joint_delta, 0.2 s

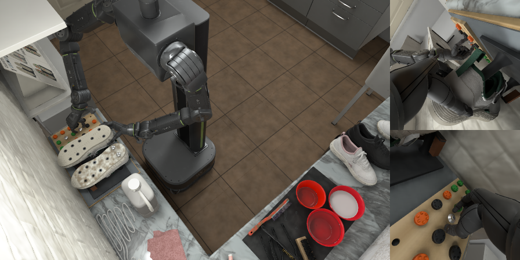R joints 50 45 -105 90 3 -39 92, 458 -204 36, -1 0 -100, 99 14 -1, 18, tips 12 18 104, 13 60 105, 5 37 62, -8 34 55, -18 33 50. L joints -16 5 -32 83 -16 27 -83, 390 -30 125, 100 -4 7, 4 100 0, 66, tips 13 6 104, 18 -70 106, 4 -74 106, -10 -75 102, -23 -73 92. Torso joints 861. Base. Camera 463 710 1271, -32 -37 -87, -76 65 0

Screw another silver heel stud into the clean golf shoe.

R499499501498498500500499t500501500i500499500m500499499l501500500 L501500500499500502500485t495463500i500520496m499515497r500505500l499499500 B500500500
